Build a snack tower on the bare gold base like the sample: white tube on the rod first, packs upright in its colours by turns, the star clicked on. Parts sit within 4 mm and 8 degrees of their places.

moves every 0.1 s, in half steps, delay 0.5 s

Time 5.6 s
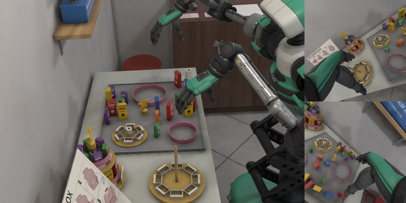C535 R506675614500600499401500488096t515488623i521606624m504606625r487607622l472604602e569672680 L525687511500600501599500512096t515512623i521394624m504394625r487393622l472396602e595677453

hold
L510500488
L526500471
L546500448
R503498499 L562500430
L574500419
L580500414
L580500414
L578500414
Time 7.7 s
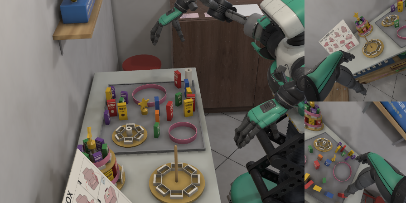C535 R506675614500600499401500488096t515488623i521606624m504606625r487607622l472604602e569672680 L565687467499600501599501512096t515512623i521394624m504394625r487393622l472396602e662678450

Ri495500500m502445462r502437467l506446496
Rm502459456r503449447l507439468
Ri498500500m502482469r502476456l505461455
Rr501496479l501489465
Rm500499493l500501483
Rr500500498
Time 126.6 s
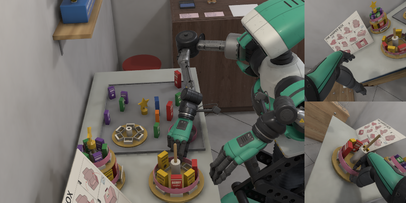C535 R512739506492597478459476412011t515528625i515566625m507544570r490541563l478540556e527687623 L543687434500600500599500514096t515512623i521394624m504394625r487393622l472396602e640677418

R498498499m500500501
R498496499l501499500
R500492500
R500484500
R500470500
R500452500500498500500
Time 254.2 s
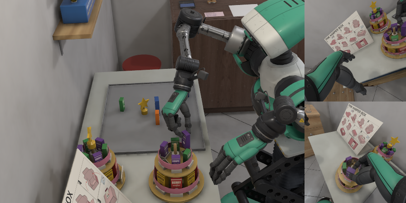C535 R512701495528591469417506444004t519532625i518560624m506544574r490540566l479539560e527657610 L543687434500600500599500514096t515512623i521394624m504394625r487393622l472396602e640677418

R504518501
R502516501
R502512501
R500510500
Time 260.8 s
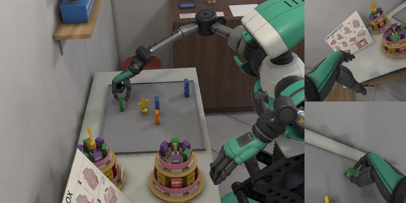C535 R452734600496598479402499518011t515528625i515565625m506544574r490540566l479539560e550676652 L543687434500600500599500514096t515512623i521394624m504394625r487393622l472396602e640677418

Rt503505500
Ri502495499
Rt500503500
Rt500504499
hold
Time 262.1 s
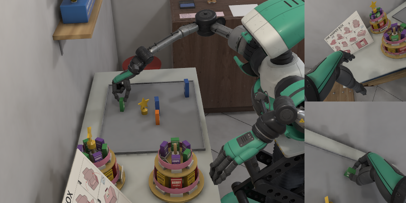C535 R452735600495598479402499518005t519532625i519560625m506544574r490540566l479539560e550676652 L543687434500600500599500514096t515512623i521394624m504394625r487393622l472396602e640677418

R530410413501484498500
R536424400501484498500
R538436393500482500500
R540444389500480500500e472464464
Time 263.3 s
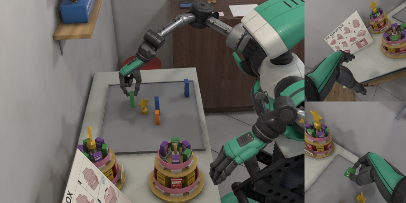C535 R468700556502598479400501492005t519532625i519560625m506544574r490540566l479539560e541661640 L543687434500600500599500514096t515512623i521394624m504394625r487393622l472396602e640677418

R543482379500480500500e475482414
R543484377498480499500e479486409
R543494377498480499500e484490407
R543500379500480500500e488496406
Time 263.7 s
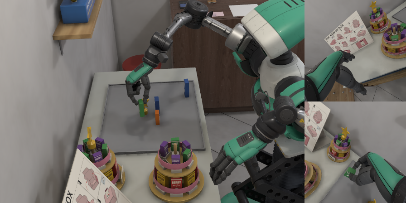C535 R478693531506598480403502478005t519532625i519560625m506544574r490540566l479539560e534655627 L543687434500600500599500514096t515512623i521394624m504394625r487393622l472396602e640677418

R538516395500482500500e491506417
R531534417498486499500e492514434
R516550455498492499500e492520466
R505552485e493518489
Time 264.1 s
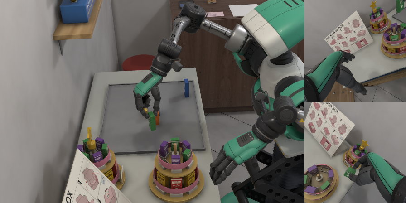C535 R487690505510598481407502464005t519532625i519560625m506544574r490540566l479539560e529651609 L543687434500600500599500514096t515512623i521394624m504394625r487393622l472396602e640677418

R499538502
hold
hold
hold
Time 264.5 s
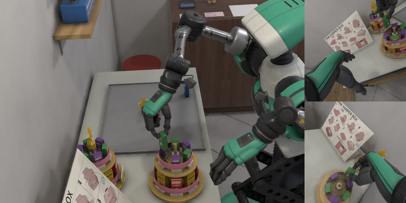C535 R495694485512598483412503453005t519532625i519560625m506544574r490540566l479539560e527651591 L543687434500600500599500514096t515512623i521394624m504394625r487393622l472396602e640677418

R502504501497496501500
R502508501497494503500
R501514503
R499518502497498501500
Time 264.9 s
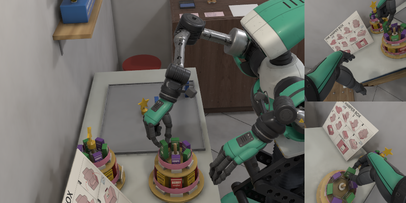C535 R495701484512598483412502453005t519532625i519560625m506544574r490540566l479539560e526654589 L543687434500600500599500514096t515512623i521394624m504394625r487393622l472396602e639678417

R500520500
R501518498
R500516500
R500514500
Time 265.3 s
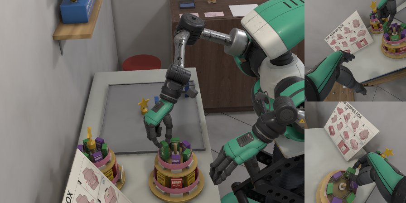C535 R495702484511598482413501450005t519532625i519560625m506544574r490540566l479539560e525654590 L543687434500600500599500514096t515512623i521394624m504394625r487393622l472396602e640678417

R500508500
R502506501
R502506501
R499508502
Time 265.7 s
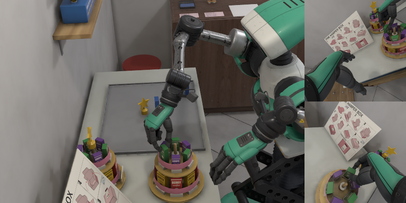C535 R495706484511598481413500450005t519532625i519560625m506544574r490540566l479539560e525656591 L543687434500600500599500514096t515512623i521394624m504394625r487393622l472396602e640678417

hold
R500502500
hold
hold
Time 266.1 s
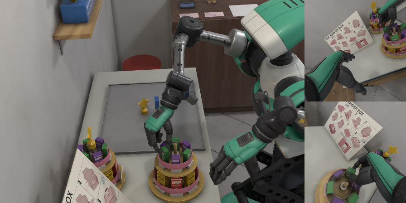C535 R495708484511598481413500450005t519532625i519560625m506544574r490540566l479539560e524657591 L543687434500600500599500514096t515512623i521394624m504394625r487393622l472396602e640678417

hold
R500506500
R500512500
R502516501
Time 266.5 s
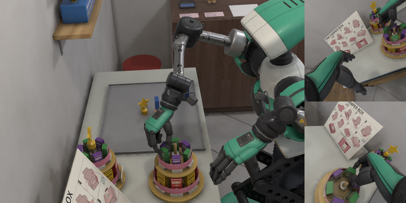C535 R495709485511597481413500450004t519532625i519560625m506544574r490540566l479539560e524658591 L543687434500600500599500514096t515512623i521394624m504394625r487393622l472396602e640678417

R502514501
hold
hold
hold
R503496497507498504500
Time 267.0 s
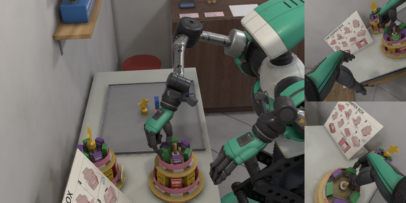C535 R495710485511598481413500450004t519532625i519560625m506544574r490540566l479539560e524658591 L543687434500600500599500514096t515512623i521394624m504394625r487393622l472396602e640678417

R502492492514494509500
R504490489517492512500e510476468
R505492491519492512500
R505492491519494512500
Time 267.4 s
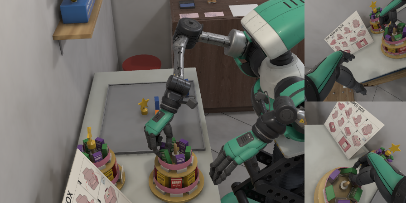C535 R495711485511597481413500450005t518532625i519560625m506544574r490540566l479539560e524659591 L543687434500600500599500514096t515512623i521394624m504394625r487393622l472396602e639678417

R504496493519494512500
R502496492517492512500
R502496492515492511500
R502498494510496507500
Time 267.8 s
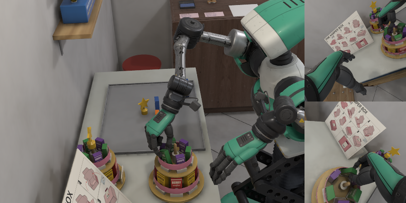C535 R495711484507599489415500447005t519532625i519560625m506544574r490540566l479539560e525657587 L543687434500600500599500514096t515512623i521394624m504394625r487393622l472396602e640677418

R501498498
hold
hold
hold
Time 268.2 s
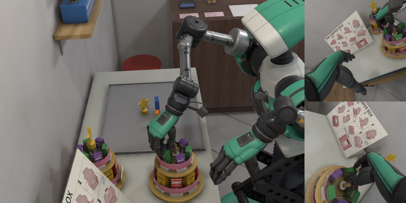C535 R495710483498600502418500443005t519532625i519560625m506544574r490540566l479539560e527653581 L543687434500600500599500514096t515512623i521394624m504394625r487393622l472396602e640677418

R499498502501496503500
R499498502501492504500
R499498502503490505500
R500500500504492508500
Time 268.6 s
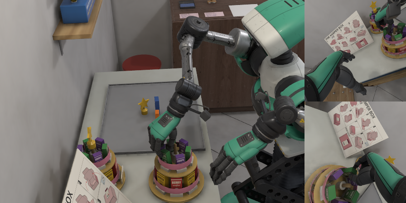C535 R496709482495600507419500441005t519532625i519560625m506544574r490540566l479539560e528652578 L543687434500600500599500514096t515512623i521394624m504394625r487393622l472396602e640677418

R503500497509496511500
R509502492512498514500
R509506490514500515500
R509506492514500515500
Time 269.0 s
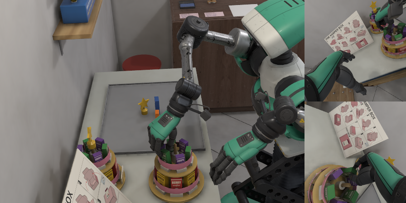C535 R495709482493599507421499439005t519532625i519560625m506544574r490540566l479539560e528652579 L543687434500600500599500514096t515512623i521394624m504394625r487393622l472396602e640677418

R506502495
hold
hold
hold
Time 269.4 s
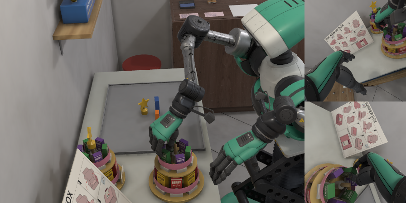C535 R496709482485598512423497436005t519532625i519560625m506544574r490540566l479539560e529651577 L543687434500600500599500514096t515512623i521394624m504394625r487393622l472396602e640677418

R500500500
R500502500e496508499
R502504501e491518503
R501504503500502500500e491518501
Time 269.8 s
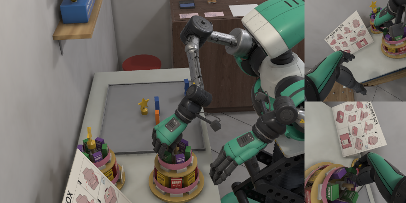C535 R497710481479596519424496436005t519532625i519560625m506544574r490540566l479539560e531650573 L543687434500600500599500514096t515512623i521394624m504394625r487393622l472396602e640677418

R499502502500504500500e494514500
R497504503500510500500e494518494
R497502503500516500500e492526493
R496502505500520500500e491530489
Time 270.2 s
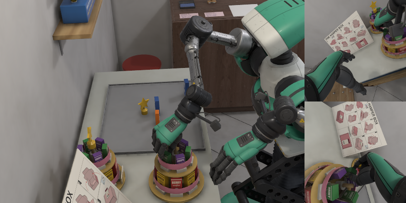C535 R497710481479596518424496436005t519532625i519560625m506544574r490540566l479539560e530650573 L543687434500600500599500514096t515512623i521394624m504394625r487393622l472396602e640677418

R496500507500522500500e495526490
R496500507499522502500e495526488
R498500508500522500500e495528488
R498498508502522501500e499524485
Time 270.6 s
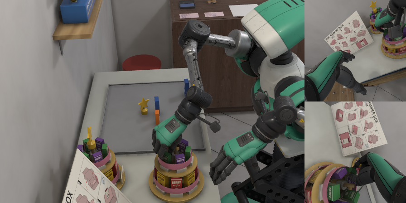C535 R496711481480596519421496438005t519532625i519560625m506544574r490540566l479539560e529654573 L543687434500600500599500514096t515512623i521394624m504394625r487393622l472396602e640677418

R496500507502522501500e500520485
R498500506500516500500e500516487
R499502504500510500500
R499502502500506500500e499512496
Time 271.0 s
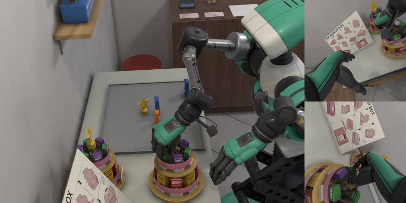C535 R496712483483596522413496451005t519532625i519560625m506544574r490540566l479539560e527660571 L543687434500600500599500514096t515512623i521394624m504394625r487393622l472396602e640677418

hold
R500502500
hold
hold
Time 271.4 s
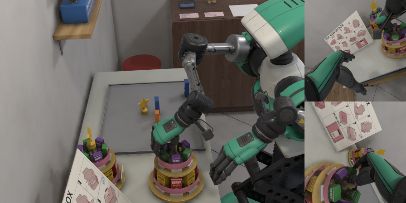C535 R495712484487596524407496464005t519532625i519560625m506544574r490540566l479539560e527665568 L543687434500600500599500514096t515512623i521394624m504394625r487393622l472396602e640677418

hold
Rt499501500i500498500
Rt499500500i500499500
Rt500499500i500501500
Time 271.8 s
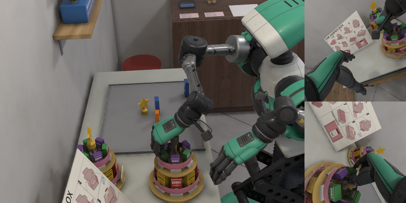C535 R495712484487596524406496467005t519532625i519560625m506544574r490540566l479539560e527666567 L543687434500600500599500514096t515512623i521394624m504394625r487393622l472396602e640677418

Rt501498500i500502500
hold
hold
Rt499498500i499501500
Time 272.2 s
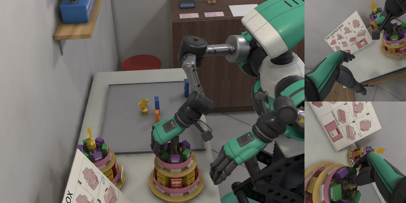C535 R495712484487596524406496467005t519532625i519560625m506544574r490540566l479539560e527666567 L543687434500600500599500514096t515512623i521394624m504394625r487393622l472396602e640677418

R500496500t497499499i498501500
Ri497501500
R500496500t497500499
R498492499t498500500
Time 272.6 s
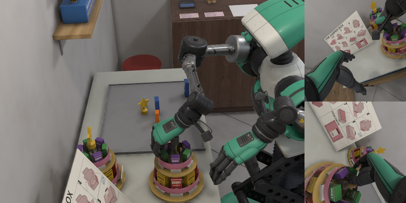C535 R495712484487596525406496467008t519530625i519562625m506544574r490540566l479539560e527666567 L543687434500600500599500514096t515512623i521394624m504394625r487393622l472396602e640677418

R498484499
R500470500
R501452503
R498446520498490499500
R492454552496474499500
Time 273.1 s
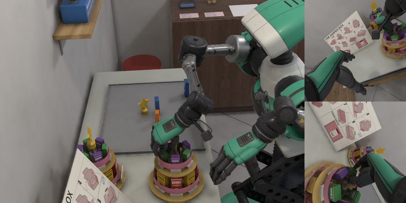C535 R495712484487596525406496467009t517529624i516563625m506544574r490540566l479539560e527666567 L543687434500600500599500514096t515512623i521394624m504394625r487393622l472396602e640677418

R487470580495460496500
R484484598495452494500e478508642
R483494606495450494500e491520654
R483498606494448494500e505532650
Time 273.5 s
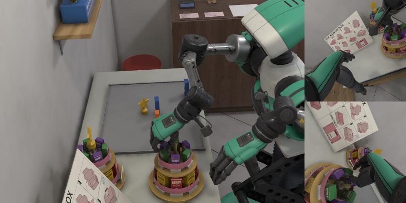C535 R495706484487596524406496467009t515529624i516563625m506544574r490540566l479539560e527664567 L543687434500600500599500514096t515512623i521394624m504394625r487393622l472396602e640677418

R484502604494448492500
R484508604496448492500
R482510603499448491500
R482512603499448491500
